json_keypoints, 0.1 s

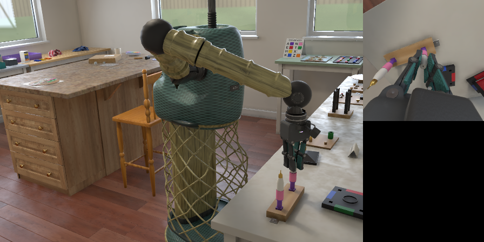R 777 -320 121, 0 0 -100, 31 95 0, 17. Base. Camera 1441 -1271 655, -76 57 -32, 62 79 -5
{"arm": {"points": [777.4, -320.6, 240.8, 771.6, -337.8, 120.8, 782.9, -302.9, 120.8]}, "base": [0.0, 0.0, 0.000]}

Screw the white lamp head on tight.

{"arm": {"points": [777.4, -319.6, 239.8, 771.1, -327.1, 119.8, 783.5, -311.5, 119.8]}, "base": [-0.2, 0.0, 0.000]}
